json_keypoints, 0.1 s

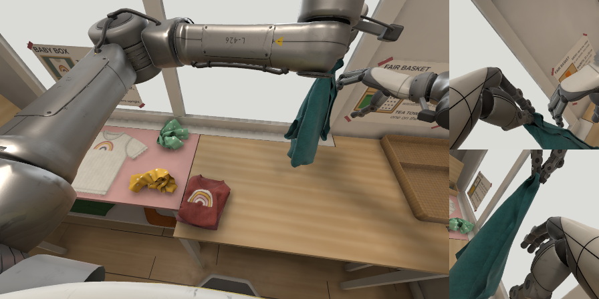R 633 -263 1242, 29 31 -91, 61 67 42, 69, tips 12 8 134, 25 94 135, 7 94 135, -12 94 131. L 617 -177 1383, 34 -17 -93, -82 42 -37, 0, tips 18 -45 135, 26 -55 136, 3 -51 134, -11 -50 131. Base. Head 9 52. Camera 131 8 1605, 61 9 -79, 15 -99 0
{"right": {"points": [598.9, -300.8, 1351.0, 606.3, -293.3, 1223.4, 660.6, -233.5, 1261.3], "thumb": [11.7, 8.3, 133.7], "index": [24.7, 93.8, 135.4], "middle": [6.6, 93.7, 135.5], "ring": [-11.5, 94.1, 131.4]}, "left": {"points": [576.8, -156.9, 1493.9, 608.8, -172.8, 1378.9, 625.3, -181.3, 1386.4], "thumb": [17.5, -45.0, 135.0], "index": [26.4, -55.5, 136.2], "middle": [2.7, -50.8, 133.8], "ring": [-11.4, -49.7, 130.7]}, "base": [0.0, 0.0, 0.000], "head": [0.150, 0.900]}

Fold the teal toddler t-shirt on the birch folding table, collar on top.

{"right": {"points": [598.7, -302.3, 1351.1, 606.0, -294.9, 1223.5, 660.4, -234.9, 1261.4], "thumb": [11.4, 8.5, 133.6], "index": [24.6, 93.5, 135.4], "middle": [5.8, 94.0, 135.5], "ring": [-11.5, 94.3, 131.4]}, "left": {"points": [576.7, -156.8, 1494.0, 608.7, -172.7, 1379.0, 625.2, -181.2, 1386.5], "thumb": [24.3, -90.6, 108.2], "index": [17.8, -28.0, 122.0], "middle": [5.7, -41.2, 127.6], "ring": [-11.3, -51.7, 131.7]}, "base": [0.1, -0.1, 0.000]}
